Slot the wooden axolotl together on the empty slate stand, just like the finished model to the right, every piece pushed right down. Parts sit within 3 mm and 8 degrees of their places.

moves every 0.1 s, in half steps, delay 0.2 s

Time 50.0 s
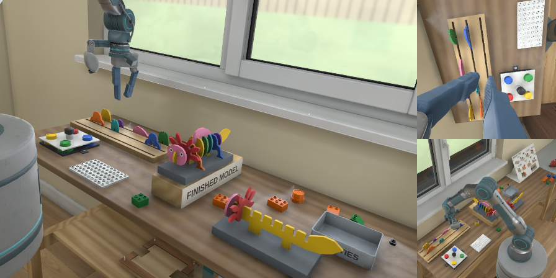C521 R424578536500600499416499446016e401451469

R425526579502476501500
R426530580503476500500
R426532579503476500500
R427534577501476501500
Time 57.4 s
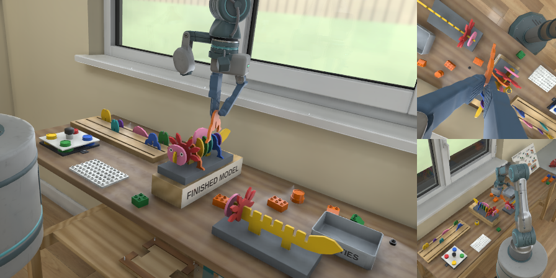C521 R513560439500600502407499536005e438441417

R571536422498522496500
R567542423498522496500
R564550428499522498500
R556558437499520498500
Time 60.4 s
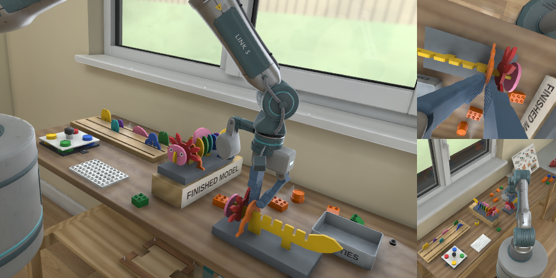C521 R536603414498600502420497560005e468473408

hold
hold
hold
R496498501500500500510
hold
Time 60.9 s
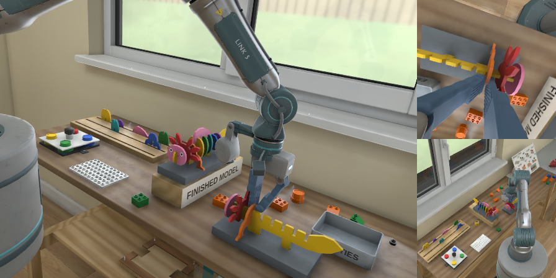C521 R536604414498600502420498560005e468473408

hold
R498498501
hold
hold
hold
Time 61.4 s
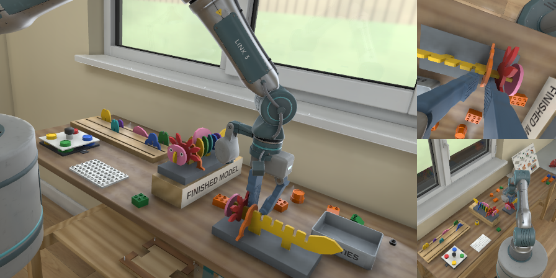C521 R536604414498600502420498560016e469474408

hold
hold
hold
R499496498
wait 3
R497494500
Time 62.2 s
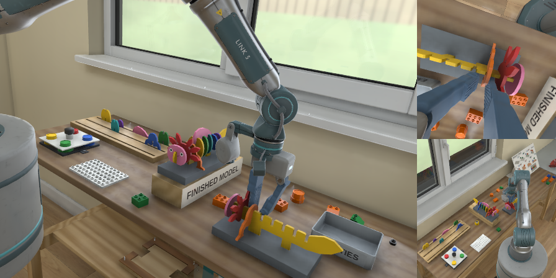C521 R536604414498600502420498560016e469474408

R496484501
R496468501
R496448501
R497434500
R497426500
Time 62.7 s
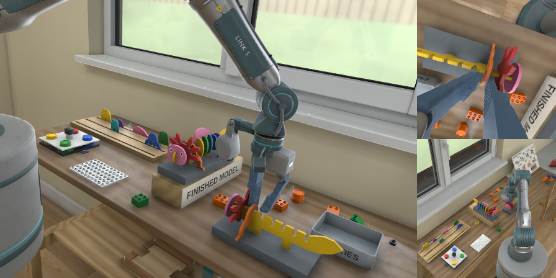C521 R536598414498600502420498560016e466470408

R495424504
R478422524500492500500
R459422548500482500500
R442432566498476501500
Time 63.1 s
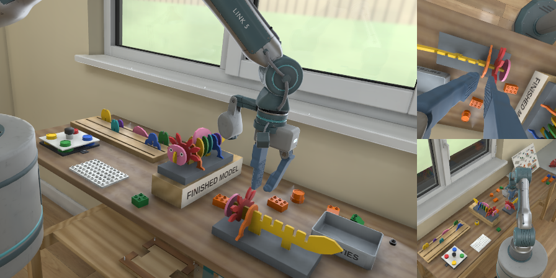C521 R535585415499600502420498560016e460460409

R435448576498476501500
R430462583500478500500
R429468583500478500500
R427474584501478502500
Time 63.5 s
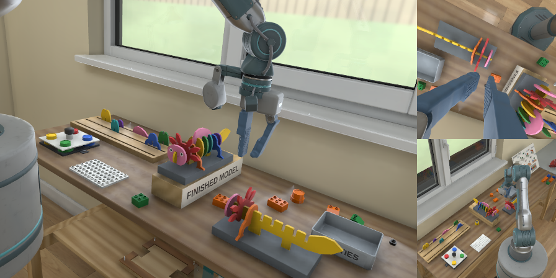C521 R522572432499600501410499544016e448449416

R426480587501478502500
R427484588501478502500
R426488587500478500500
R425492587502476499500
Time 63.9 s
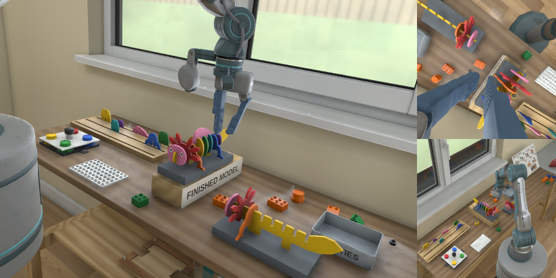C521 R509568447499600500405499531016e439443424

R425494587502476501500
R424496587500478502500
R425498589500478502500
R426500589502478500500
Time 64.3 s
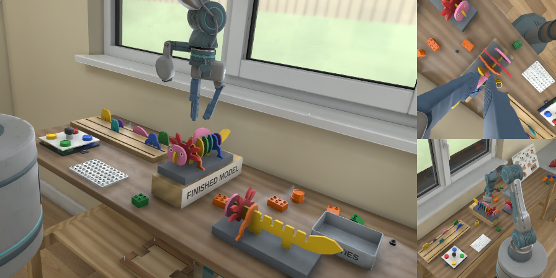C521 R494567466499600500401499514016e431440432

R426502588502478500500
R425504587502478502500
R426506586502478502500
R426508587502478500500
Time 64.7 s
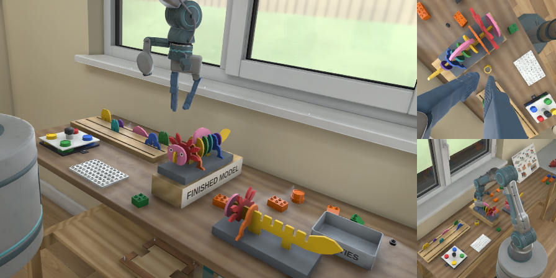C521 R476567487499600499400499496016e424440440

R426508586502478500500
R427510585502476500500
R427512585502476502500
R426514586502478502500
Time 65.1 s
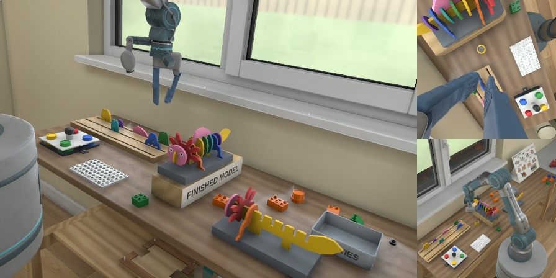C521 R461570505500600500402500479016e418442450

R428516584502478501500
R428516585502478501500
R428516583502478501500
R428518583502478501500
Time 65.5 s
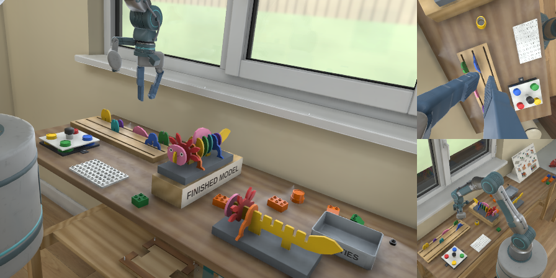C521 R446573523499600499407499464016e412447461

R428520582502478501500
R430522583502478501500
R430522582502476501500
R430524582502476501500
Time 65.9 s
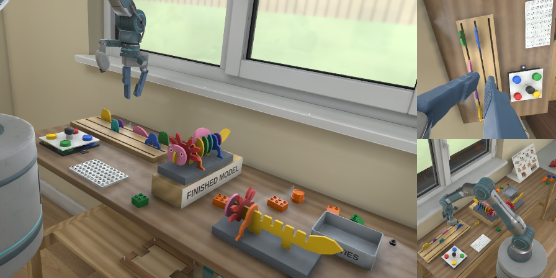C521 R431578542500600499414499449016e405455472

R431524582503478499500
R431526581503478500500
R431528581503478500500
R431530580502478501500
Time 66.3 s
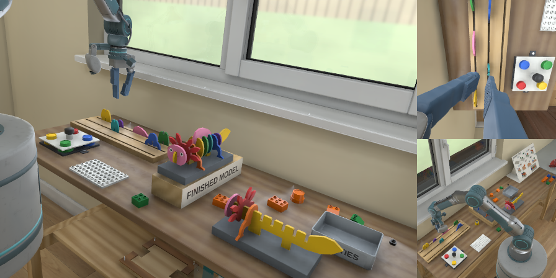C521 R419583557500600499423499437016e398466483

R432532579501478501500
R434540576503478500500
R443546568503478500500
R465544542
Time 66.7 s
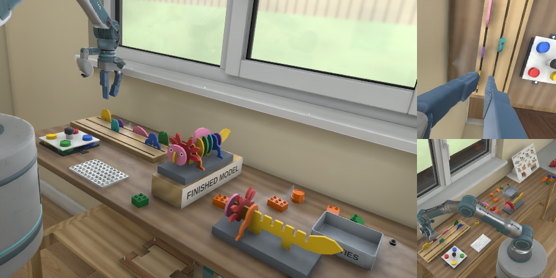C521 R404590575500600499434499425016e391483494

R488534514503496500500
R500516497
hold
hold
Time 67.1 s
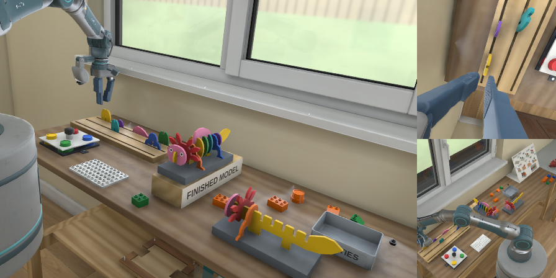C521 R398599583500600499440500420016e388493498

hold
hold
R502496496
R504496495
R504496495
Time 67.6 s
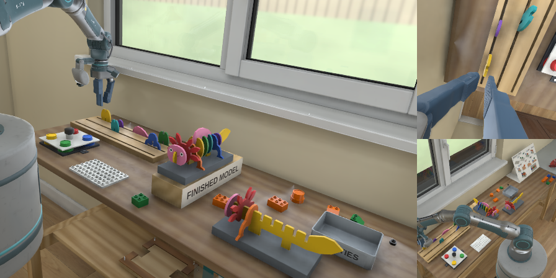C521 R398599583500600500440500420016e389493497

hold
hold
R500502497
R500510497
R502532499
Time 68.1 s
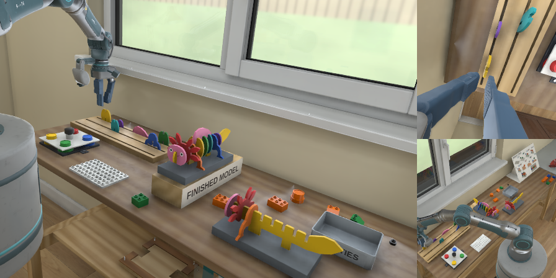C521 R398599582500600500440500420016e389492497

R502550499
R500546497
R502526499
R500508497
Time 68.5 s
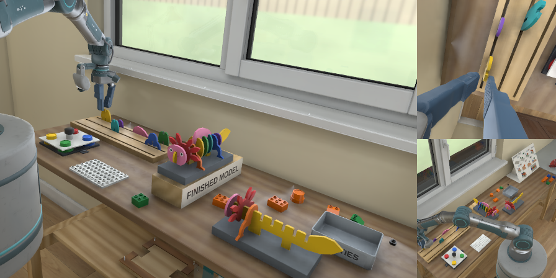C521 R399607583500600500440500420016e389499499

hold
hold
R499496498
hold
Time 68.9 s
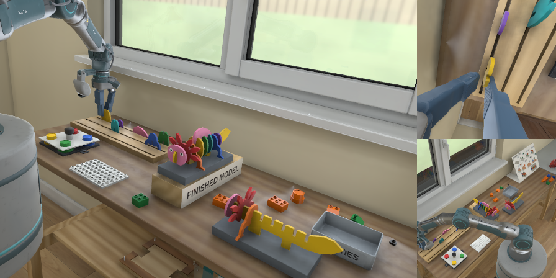C521 R399610583500600500440500420016e389500499

hold
R500496497500500500484
hold
hold
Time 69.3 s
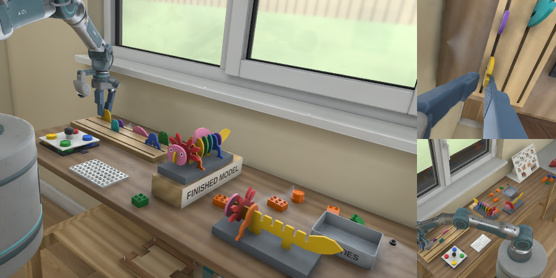C521 R398610583500600500440500420016e389500499

hold
hold
hold
hold
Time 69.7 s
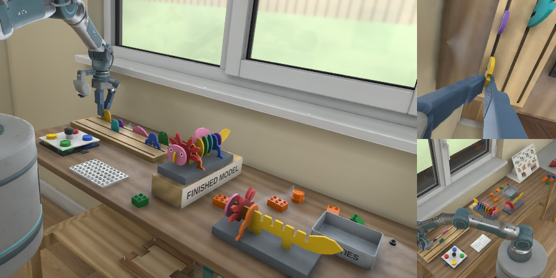C521 R399610583500600500440500420005e389500499

hold
R499484496
R500464497
R500432497
R504408492500502500500
R521404472500510500500
R542416449498516501500
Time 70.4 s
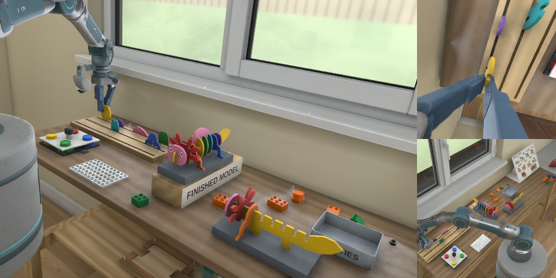C521 R399600583500600500440500420005e389491497

R557428433498520501500
R562438424500522500500
R563444421500522500500
R564448420497522500500
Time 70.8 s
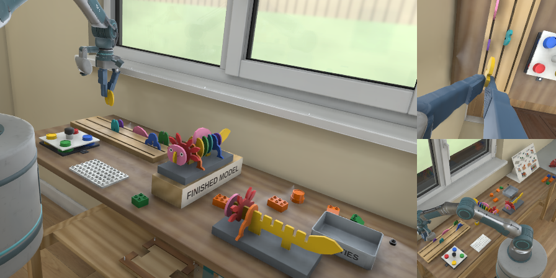C521 R409583570500600501429500429005e394472488

R565452419497522500500
R568456418498520499500
R569458417498520499500
R569460417498522499500
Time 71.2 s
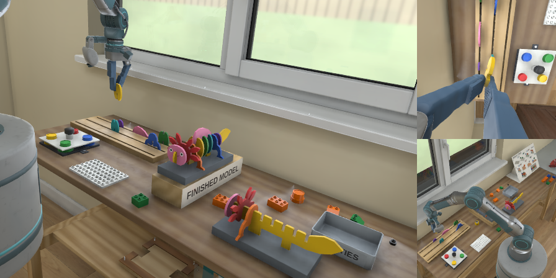C521 R421574556500600501420500440005e400457476

R570462415498522499500
R570466414500522500500
R570468413500520500500
R571470415498520499500
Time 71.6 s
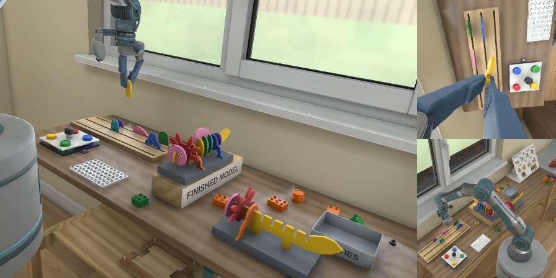C521 R437565536500600501411501455005e406447463

R571472414498522499500
R572476413498522499500
R572478412498522499500
R571480412498520499500
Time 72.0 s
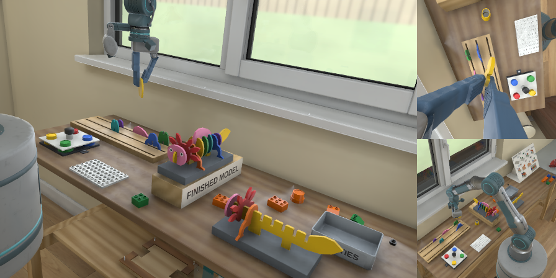C521 R450561520500600501405500467005e411441452

R571484412498520499500
R571486413498522500500
R572488413498522500500
R573490413498520498500
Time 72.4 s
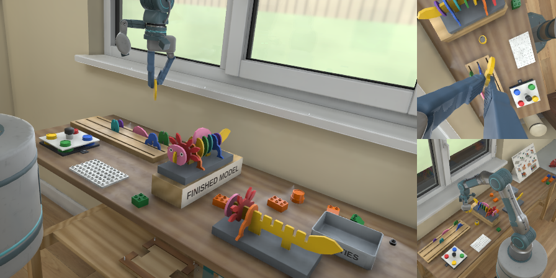C521 R465557502500600501402500482005e416437442

R572492412500520498500
R572494412500522500500
R573496412498522500500
R573500413498522498500
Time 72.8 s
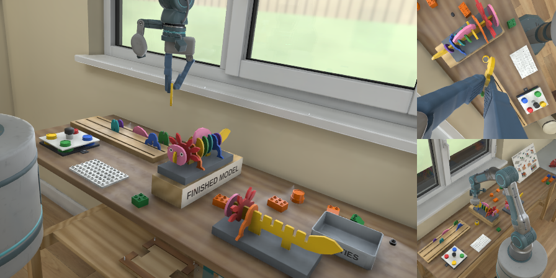C521 R482556482500600501400500500005e421436434

R569504412498520498500
R570506413498520498500
R569508414498522498500
R570510413500522498500
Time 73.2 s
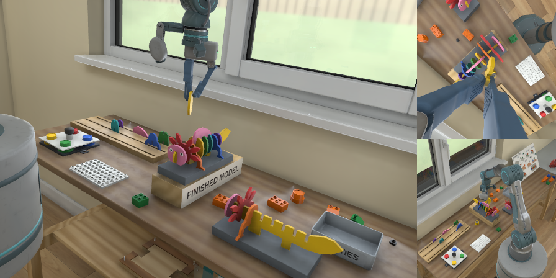C521 R497557463500600501401500515005e429438427

R569512414500520498500
R569514414500520498500
R568520415498522499500
R568522416497522499500
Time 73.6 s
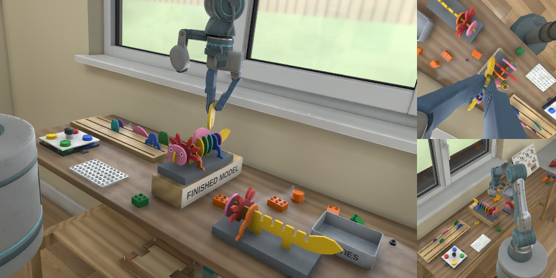C521 R512560445500600501405500530005e438442420

R568526416499522498500
R566528417499520498500
R564534419499520498500
R564540422498522496500
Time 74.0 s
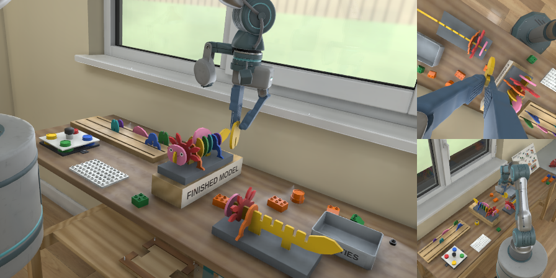C521 R525565429500600501410499543005e449449413

R560550427498522496500
R552556434499520498500
R530550461499512498500
R508534487
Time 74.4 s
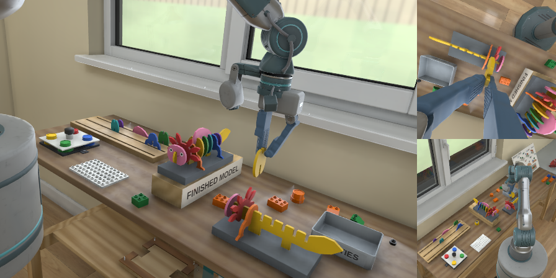C521 R539574413500600500418500557005e460460406

R498514501
R497502502
hold
hold
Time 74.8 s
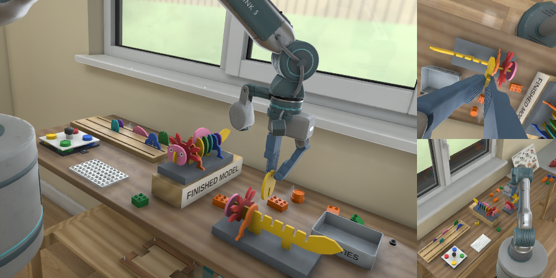C521 R542581410501600500420501560005e462463406

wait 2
R496496501
R494496505
hold
R496498501
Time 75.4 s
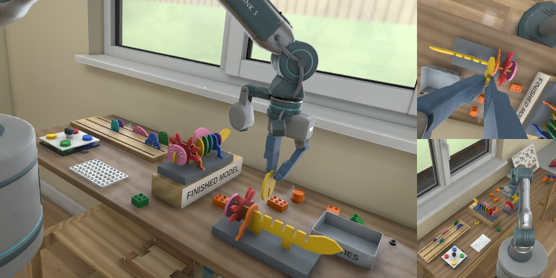C521 R541581410501600500420501559005e462463406

hold
hold
R497508500501502502500
R498522501502502503500
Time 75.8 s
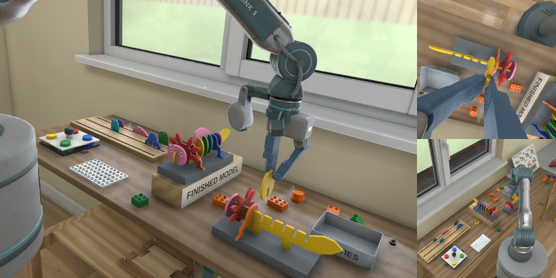C521 R541581410501600500420501559005e462463406

R498544501
R497558500
R497556500
R497544500
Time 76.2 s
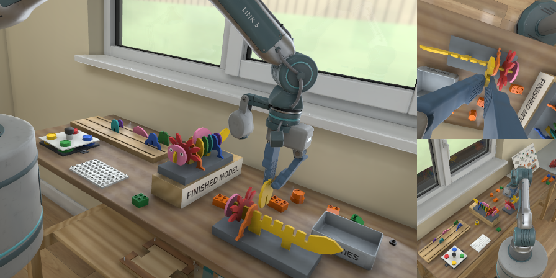C521 R541592410499600501420498560005e466469406

R497532500
R497528500
R497524500
R497520500
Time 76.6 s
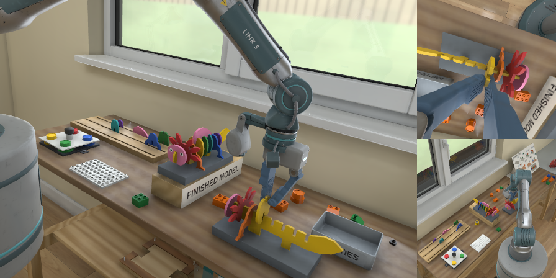C521 R541599410499600501420499560005e469473406

R496514501
R496508501
R496504501
hold
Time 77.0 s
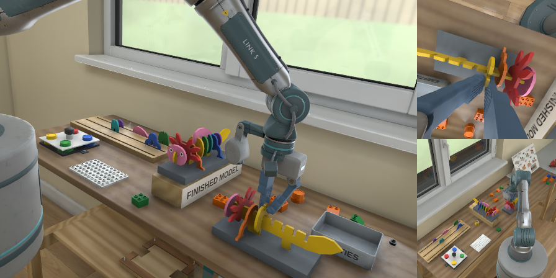C521 R541602410500600501420499560005e470476406

hold
R496498501500500500510
hold
hold
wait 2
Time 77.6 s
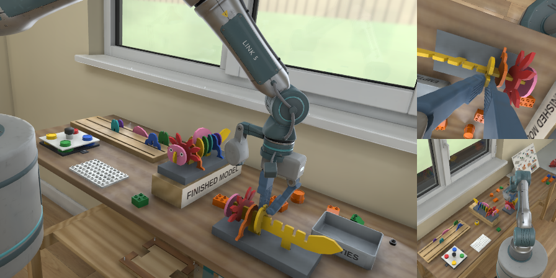C521 R541603410499600501420499560010e470476406

hold
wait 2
R497482500
R498466501
R498448501
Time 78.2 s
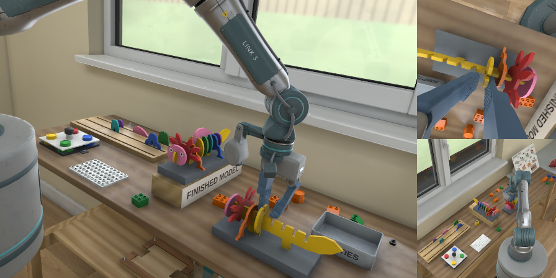C521 R541602411499600501420499560016e469475406

R497438500
R497430500
R495428504500498500500
R482426526498488501500
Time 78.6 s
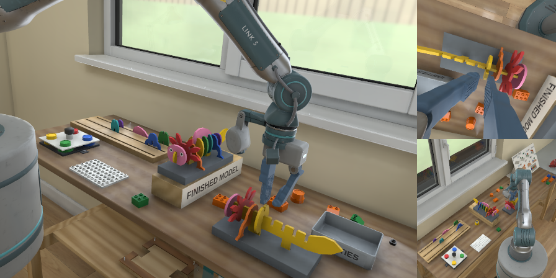C521 R541592411500600501420499560016e465468406

R467422549498476501500
R456426569500470500500
R448436576500470500500
R444448582501470502500
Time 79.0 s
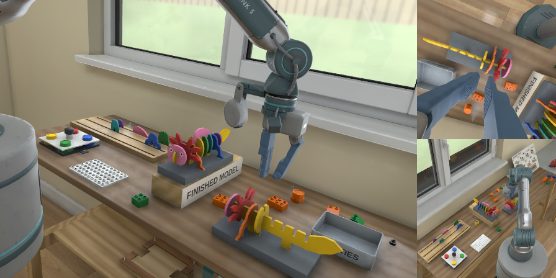C521 R536575420500600500412500548016e457457410

R443454586501470502500
R443460588500470500500
R441464588500470500500
R440472589501468502500
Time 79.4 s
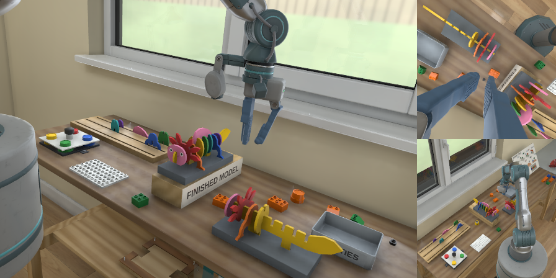C521 R526566435500600500405500530016e447449418

R440478591500468502500
R440484592502470500500
R439488592502470500500
R438494593500470502500
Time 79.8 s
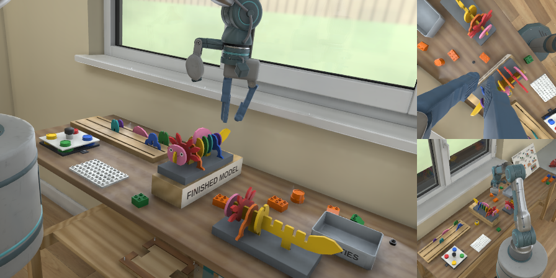C521 R514561454500600499400500507016e439444426

R439500593500470502500
R439508592502470500500
R438510591502470500500
R439516590502470500500
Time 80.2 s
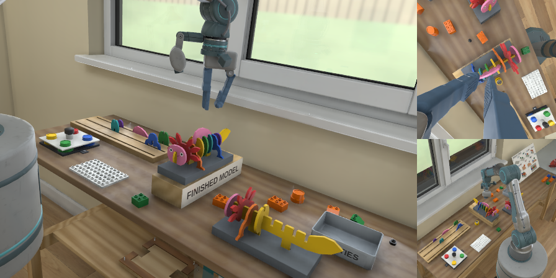C521 R500561476500600499402500483016e433443435

R441522591502470500500
R442528589502470501500
R441532587502470501500
R442536586500470500500
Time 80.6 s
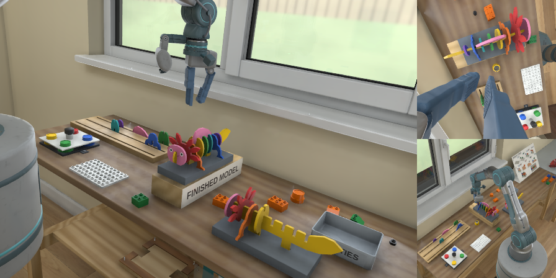C521 R489565493500600500407500464016e430446445

R443540583500470500500
R447548582502470501500
R448554578503468499500
R450558575503468500500
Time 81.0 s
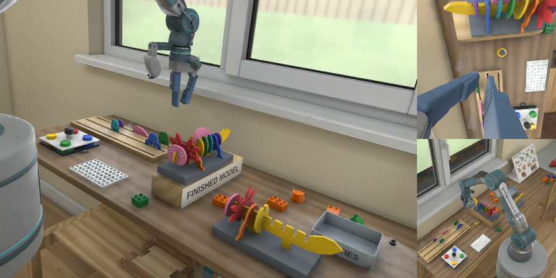C521 R478574511500600499417499444016e427453457

R452562572503470500500
R457572564501470501500
R462576553501472501500
R479562531503482500500
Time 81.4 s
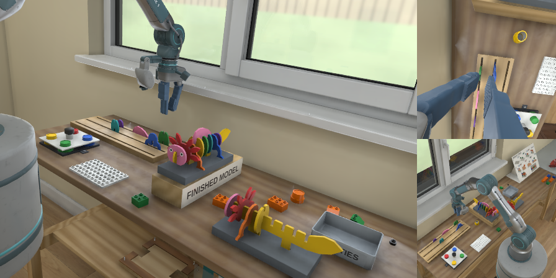C521 R467589529500600499434499425016e426464470

R492538509
R500516497
hold
R500498497
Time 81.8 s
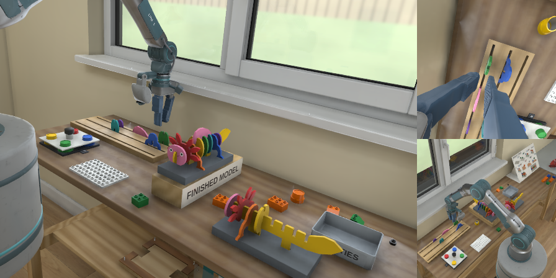C521 R464599534500600500440500420016e426470475

hold
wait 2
R502498496
R504498495
hold
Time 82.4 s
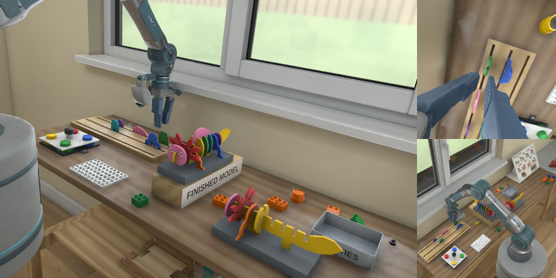C521 R464599534500600500440500420016e426470474

hold
hold
R498502497
R498510497
R499532498
